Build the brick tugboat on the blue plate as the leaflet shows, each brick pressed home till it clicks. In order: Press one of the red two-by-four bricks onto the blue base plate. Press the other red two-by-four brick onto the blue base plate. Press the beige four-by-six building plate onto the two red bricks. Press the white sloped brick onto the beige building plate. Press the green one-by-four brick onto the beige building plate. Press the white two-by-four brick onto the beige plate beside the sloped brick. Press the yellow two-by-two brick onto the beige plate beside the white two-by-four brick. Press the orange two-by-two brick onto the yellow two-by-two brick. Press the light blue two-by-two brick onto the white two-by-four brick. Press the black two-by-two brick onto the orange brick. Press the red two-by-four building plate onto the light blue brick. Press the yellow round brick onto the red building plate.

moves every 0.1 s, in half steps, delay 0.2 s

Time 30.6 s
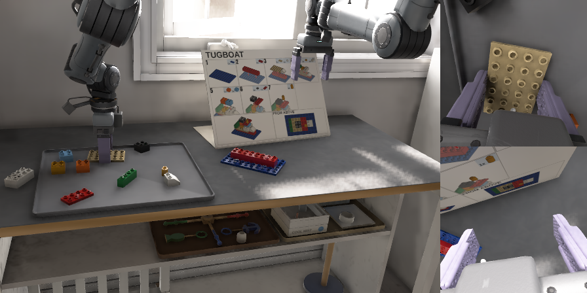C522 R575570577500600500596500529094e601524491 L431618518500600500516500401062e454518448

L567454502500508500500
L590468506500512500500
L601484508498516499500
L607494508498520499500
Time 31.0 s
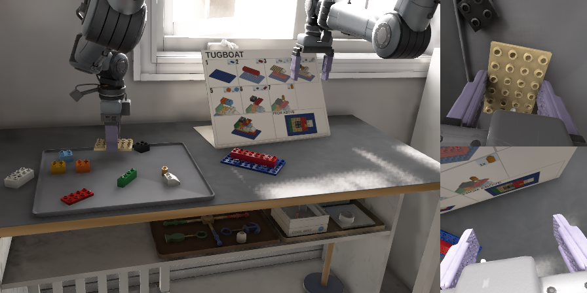C522 R575570577500600500596500529094e601524491 L442608519500600501511501401062e460521442

L607498508500520500500
L607500508500520500500
L606500510500520500500
L606498510500520500500e533508505
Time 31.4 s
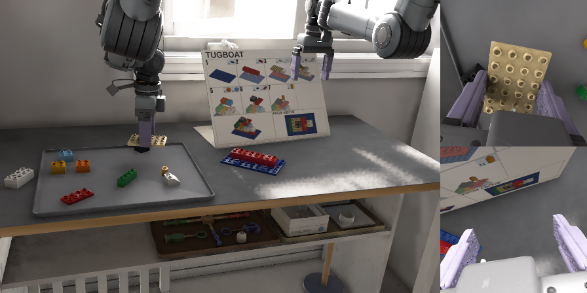C522 R575570577500600500596500529094e601524491 L462606521500600500499500400062e466523441

L607498508501520498500
L607500508500520497500
L604498508500520500500
L606498510500520500500
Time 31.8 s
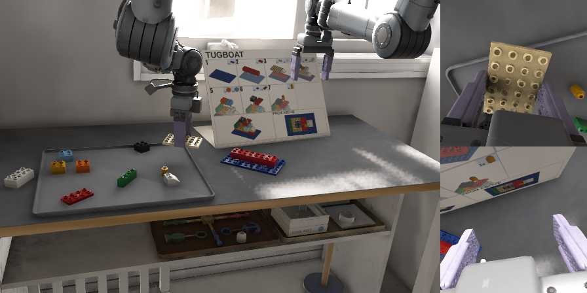C522 R575570577500600500596500529094e601524491 L486606522500600500483500401062e472525442

L606500510500520500500
L604502508500518500500
L601504508500518500500
L583514506498512499500
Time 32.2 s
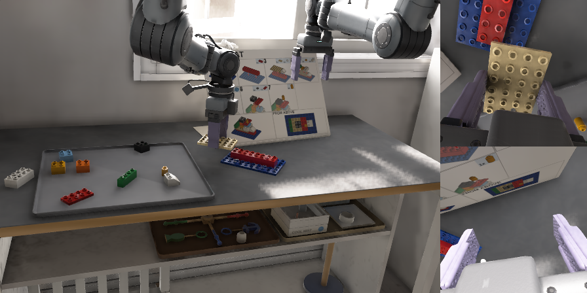C522 R575570577500600500596500529094e601524491 L512606525500600500466500406062e479525450

L556520506
L527518502501502498500
L508512499
L498506499
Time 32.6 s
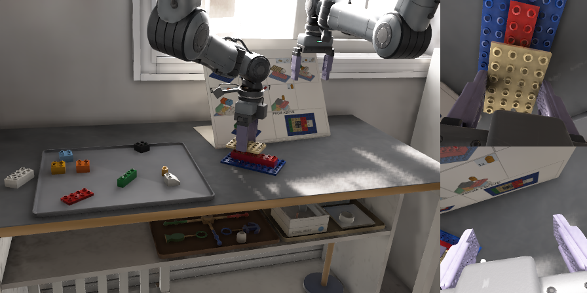C522 R575570577500600500596500529094e601524491 L528609526500600499460500408062e484524457

L499502502
hold
hold
L498504499
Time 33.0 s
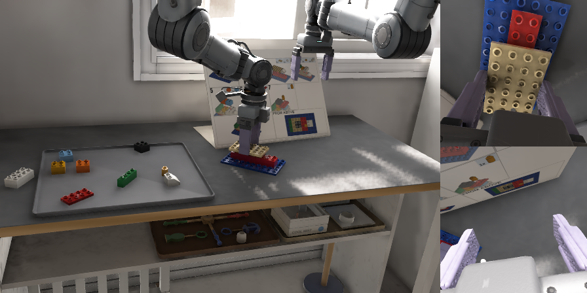C522 R575570577500600500596500529094e601524491 L528610526500600500459500409062e484524457

L498508499500498500500
L498510499
L501508498
hold
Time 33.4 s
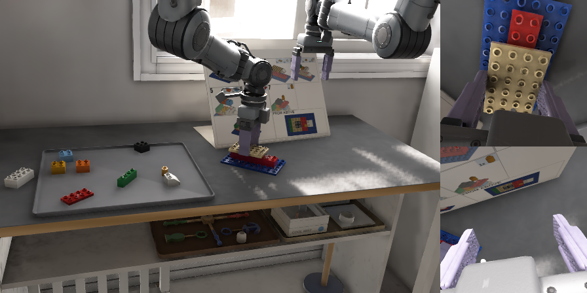C522 R575570577500600500596500529094e601524491 L528612526500600500460500408062e484523458

hold
L503502500
L504502501500502500500
L504508498
L501512498500500500500
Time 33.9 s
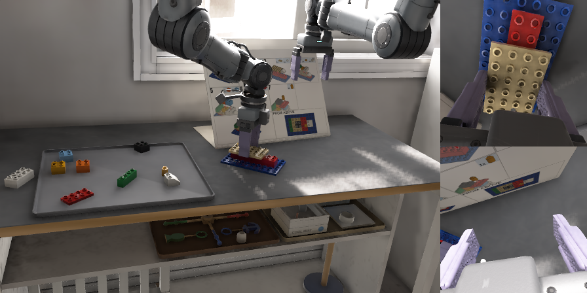C522 R575570577500600500596500529094e601524491 L528612526500600500460500408062e484523458

L500520494
L500528494
L498528493
hold
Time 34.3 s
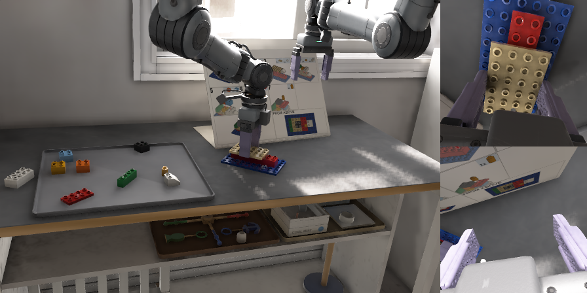C522 R575570577500600500596500529094e601524490 L528612526500600500459500409062e484523458

hold
L498512496
L498502499500500500510
L498500499
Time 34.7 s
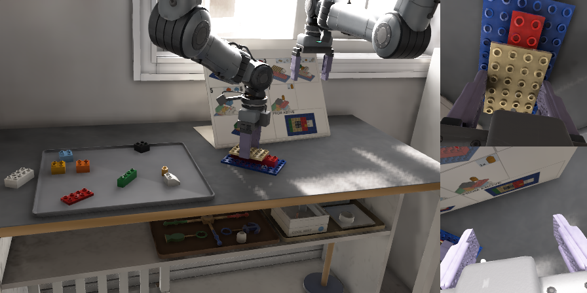C522 R575570577500600500596500529094e601524490 L528613526500600500459500409062e484523458

hold
hold
hold
hold
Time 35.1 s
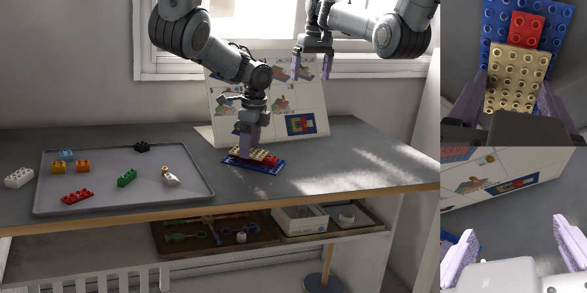C522 R575570577500600500596500529094e601524491 L528613526500600500459500409062e484523458

L500498500
L498484499
L492468493500498500481
L468464475500490500500
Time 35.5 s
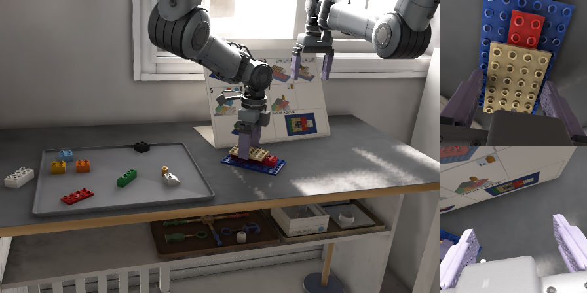C522 R575570577500600500596500529094e601524491 L528612526500600500459500409073e484523458

L446468458500480500500
L434482448500472500500
L432492447500466500500
L431498445497464500500
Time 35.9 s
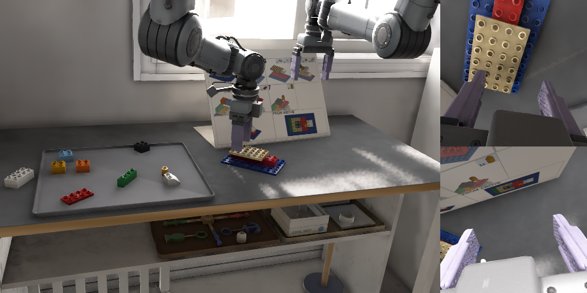C522 R575570577500600500596500529094e601524491 L518605518500600501472501404054e479526444

L431502445497464500500
L432504447500464500500e487494423
L432502447502464501500
L432502444500464500500
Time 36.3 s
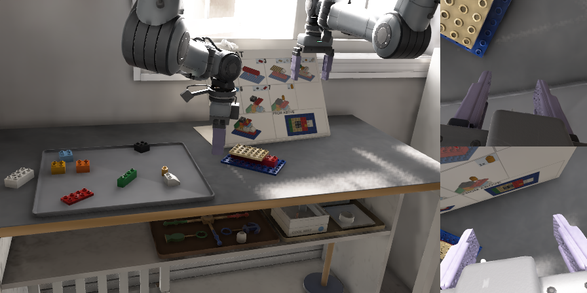C522 R575570577500600500596500529094e601524491 L503605506500600500499500400054e476525427

L432502447500466500500
L432506447500466500500
L434510448499466502500
L446516458499476502500
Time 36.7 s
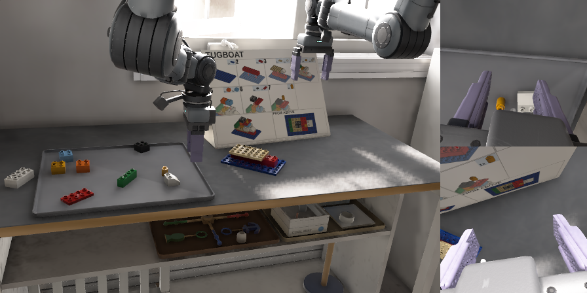C522 R575570577500600500596500529094e601524491 L490605496501600500523500403054e475523415

L464522471500488500500
L481520486
L494514495
hold
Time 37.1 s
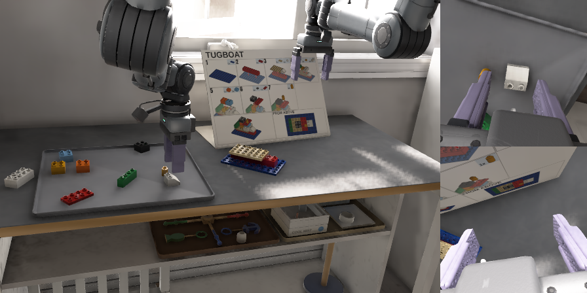C522 R575570577500600500596500529094e601524491 L479610487500600500538500407054e473521407

hold
L500500500
hold
L500502500500500500490
L500512497500498500500
L500522494500496500500
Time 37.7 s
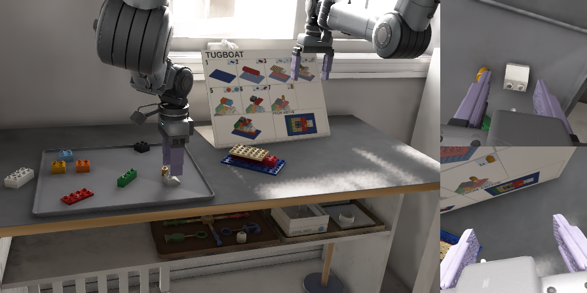C522 R575570577500600500596500529094e601524490 L479610487500600500538500407054e473520407

L498530493500496500500
L498530496
L498518499
hold
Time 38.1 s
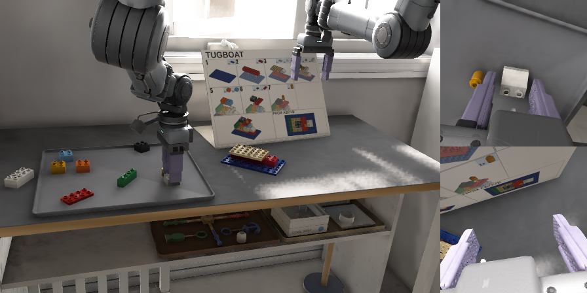C522 R575570577500600500596500529094e601524490 L479616486500600500540500408044e471520408

hold
L500500500500498500460
L500500500500498500460
L501500498500500500460
hold
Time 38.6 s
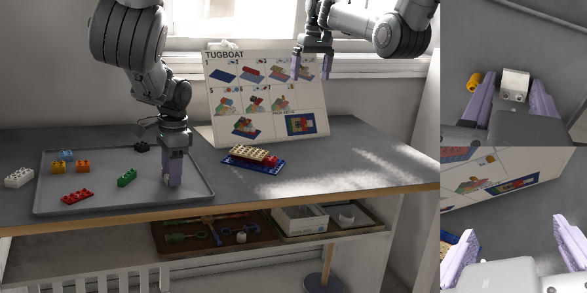C522 R575570577500600500596500529094e601524490 L479617486500600500541500409044e470520408

hold
L500500500500500500468
hold
hold
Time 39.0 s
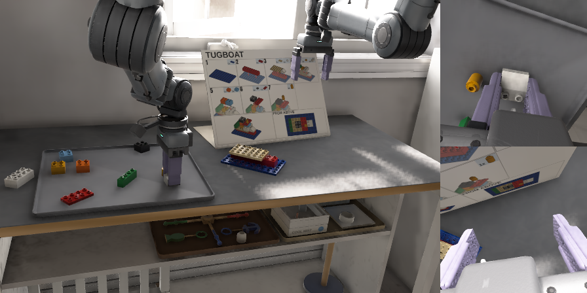C522 R575570577500600500596500529094e601524491 L479617486500600500540500408030e470520408

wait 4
L502480501
L509460505500502500500
L534450516500508500500
L559450533500518500500
L580464543500528500500
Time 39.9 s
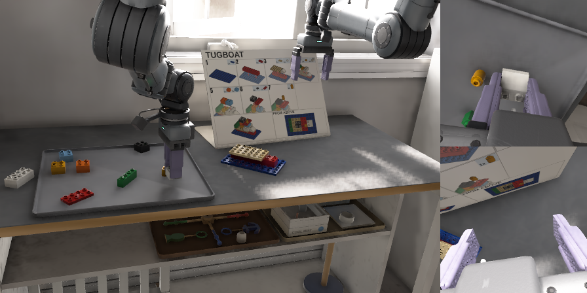C522 R575570577500600500596500529094e601524491 L481611487500600500539500408030e472520407

L587482546500534500500
L590492546500536500500
L591494547500538500500
L593496549500538500500
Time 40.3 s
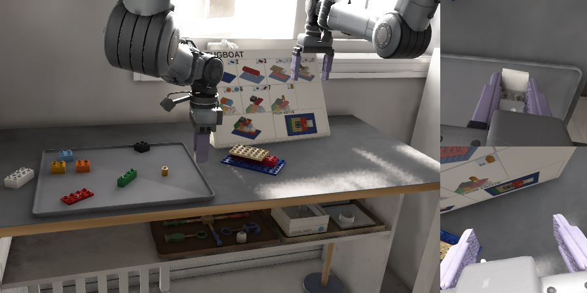C522 R575570577500600500596500529094e601524490 L501604497500600500514500401030e474524417

L591496547500538500500
L591496547498538499500
L591496547498538499500
L591498547501536498500
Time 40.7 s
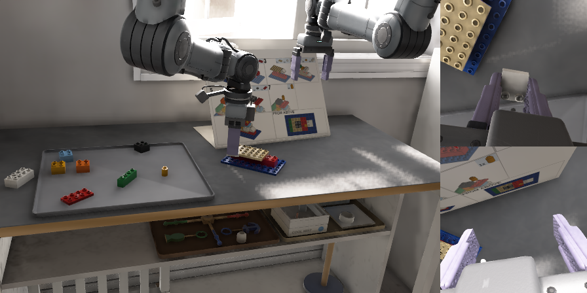C522 R575570577500600500596500529094e601524490 L521604508499600500485500401030e479526434

L588502545501534498500
L572510539500526500500
L553518527500514500500
L528518514
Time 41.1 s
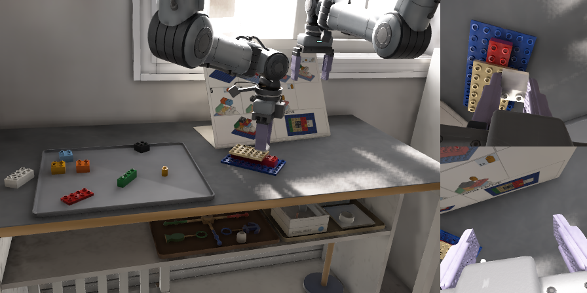C522 R575570577500600500596500529094e601524490 L539604518499600500461500408030e488525452

L507514504
hold
hold
hold
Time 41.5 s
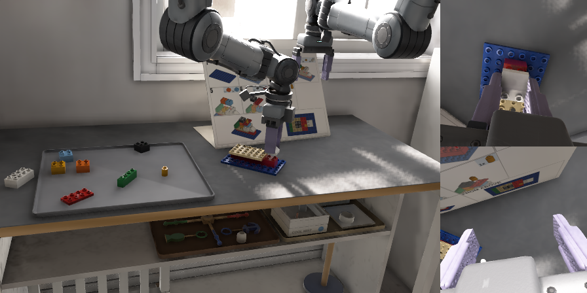C522 R575570577500600500596500529094e601524490 L543607519500600500459500409030e489524456

hold
L501506498
L501514498
L500514500
L499512502
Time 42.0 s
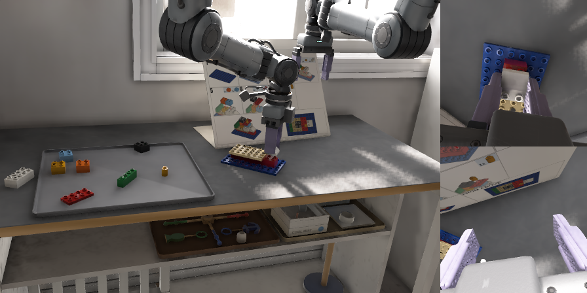C522 R575570577500600500596500529094e601524491 L543608519500600500459500409030e489524456

L499510502
L500506500
L500504500
hold
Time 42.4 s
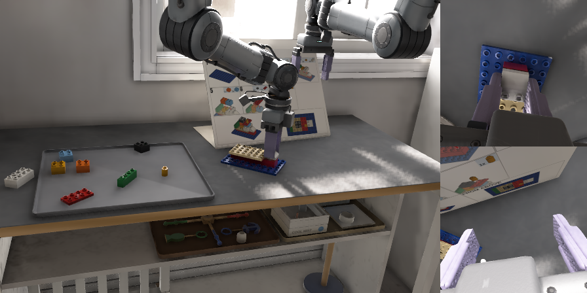C522 R575570577500600500596500529094e601524490 L543611519500600500459500409030e489524457

hold
L496502502
L493502502
L493508502
L496512499
L497520497
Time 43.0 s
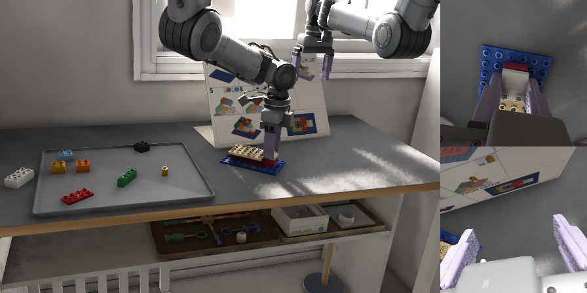C522 R575570577500600500596500529094e601524490 L542611520500600500459500409030e489524457

L495526496
L494522495
hold
hold
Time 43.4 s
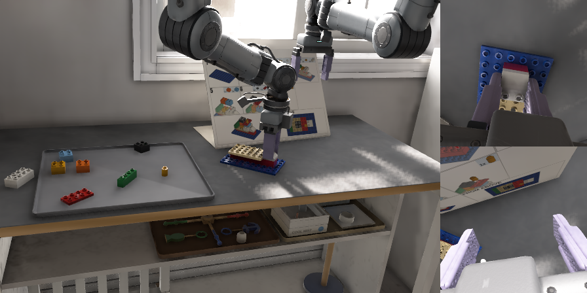C522 R575570577500600500596500529094e601524490 L542612520500600500459500409030e489523458

L497512497
L498502499500500500510
L497500500
hold
hold
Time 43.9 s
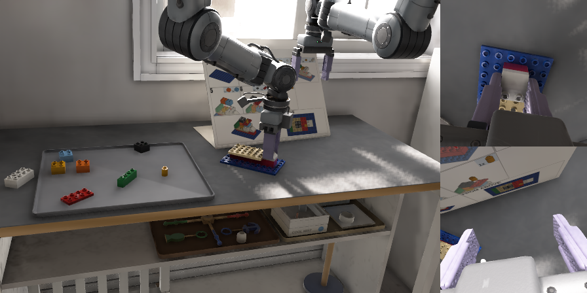C522 R575570577500600500596500529094e601524490 L542612520500600500459500409030e489524458

L500500500
hold
L500496500
L500482500
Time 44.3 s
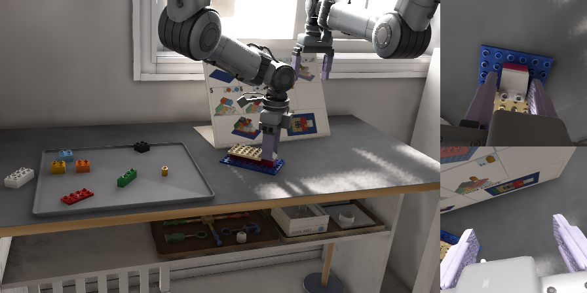C522 R575570577500600500596500529094e601524491 L542612520500600500459500409040e489524458

L494466498500498500500
L471460488500492500500
L445464478500486500497e481514436
L433478474499476502500
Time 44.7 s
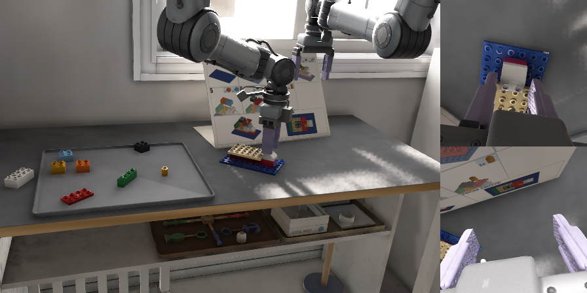C522 R575570577500600500596500529094e601524491 L540605519500600500461500408040e487525453

L433492474499468502500
L436498476500464500500
L436502476500462500500
L437504475500462500500
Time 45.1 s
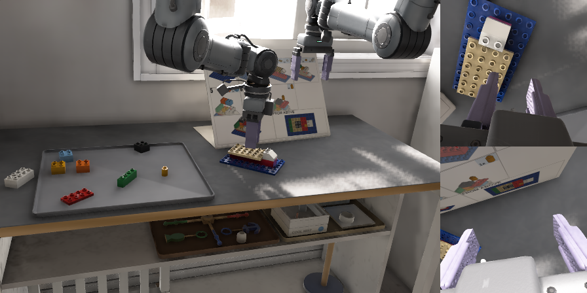C522 R575570577500600500596500529094e601524491 L527602514500600500479500402037e484526442

L437504477500464500500
L436502476500464503500
L436502476500464503500
L437504475500464500500
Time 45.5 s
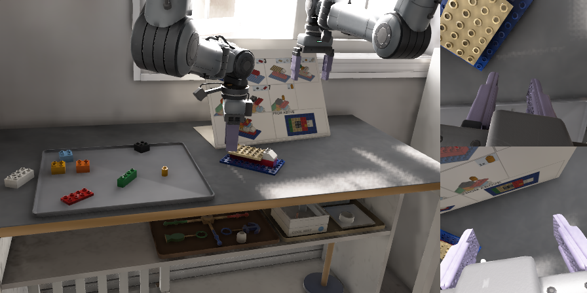C522 R575570577500600500596500529094e601524491 L511603508500600500511500401037e480526428

L439504476500464500500
L437502477500464500500
L437502477500464500500
L439504476500464500500
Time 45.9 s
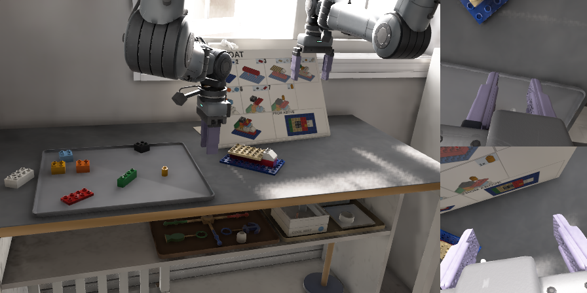C522 R575570577500600500596500529094e601524491 L497603503500600500538500408037e480525419

L439504476500464500500
L437502477500464500500
L437502477500464500500
L439502476499464502500
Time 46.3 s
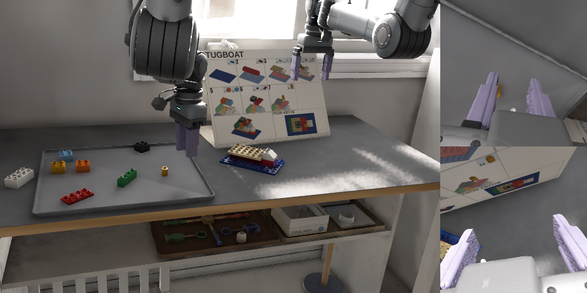C522 R575570577500600500596500529094e601524491 L483604497501600500562500422037e483524412

L439502476499464502500
L437504477502464501500
L436504476502464501500
L434506475500464500500
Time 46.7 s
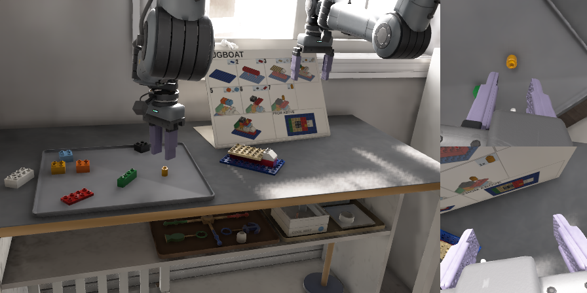C522 R575570577500600500596500529094e601524491 L469604492500600500582500442037e488523409

L436510476500466500500
L443518480499478502500
L455522482499488502500
L474518490
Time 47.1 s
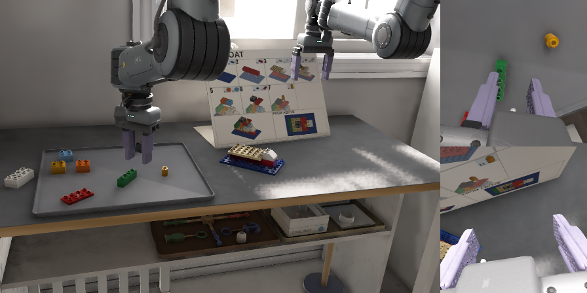C522 R575570577500600500596500529094e601524491 L456607487500600500593500463037e491524411

L491514498
hold
hold
hold
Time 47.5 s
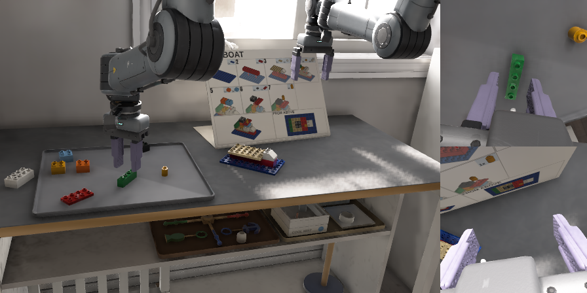C522 R575570577500600500596500529094e601524491 L452610486500600500594500465037e490524411

hold
L500512497500498500491
L500526494
L500532494
L498530496
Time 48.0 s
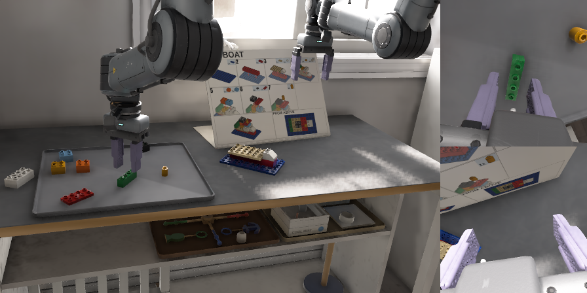C522 R575570577500600500596500529094e601524491 L452612485500600500594500466037e488524411

L498518499500498500500
hold
hold
L500502500500500500472
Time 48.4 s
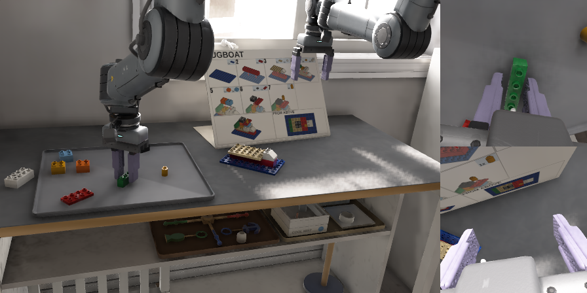C522 R575570577500600500596500529094e601524491 L452617485500600500594500466028e486524412

hold
L500500500
hold
hold
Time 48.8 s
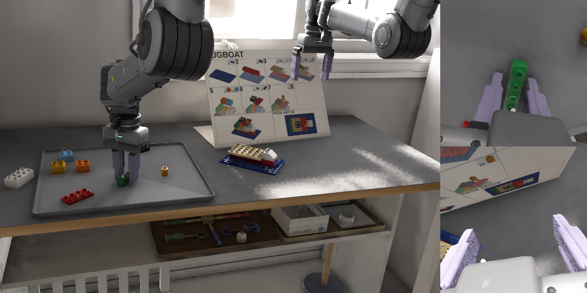C522 R575570577500600500596500529094e601524491 L452617485500600500594500466028e486524412

hold
hold
hold
hold
